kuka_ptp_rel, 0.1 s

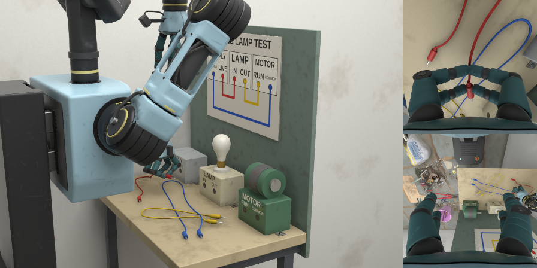R joints 145 14 -90 90 144 -102 -8, 285 15 477, 0 0 -100, 0 100 0, 112, tips 19 -66 131, 19 66 131, -19 66 131, -19 -66 131. L joints 8 54 -8 109 -124 101 37, 416 376 57, 1 0 -100, 96 29 1, 0, tips 19 4 109, 19 -7 109, -19 -11 107, -19 11 107. Torso joints 751. Base. Camera -307 -1123 635, 49 84 -25, 86 -50 0

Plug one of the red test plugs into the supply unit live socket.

R: PTP_REL {A1 -0.02, A2 0.03, A3 -0.01, A4 0.12, A5 -0.01, A6 0.08, A7 0.04}
L: PTP_REL {A1 -0.07, A2 -0.19, A3 0.72, A4 -0.96, A5 -0.29, A6 -0.22, A7 6.33}
